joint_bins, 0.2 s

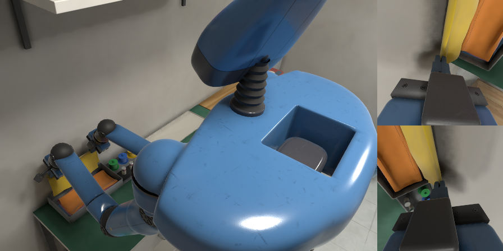R joints -20 36 73 -11 -77 -71, 726 -28 186, 55 0 -83, 83 1 55, 2. L joints -5 31 82 -3 -79 -85, 725 173 186, 55 1 -84, -84 0 -55, 3. Torso joints 676. Base. Camera -192 538 1113, 46 -65 -60, -78 -62 7

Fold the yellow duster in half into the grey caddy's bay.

129 132 118 128 134 128 0 128 132 118 128 133 128 12 128 128 128 128
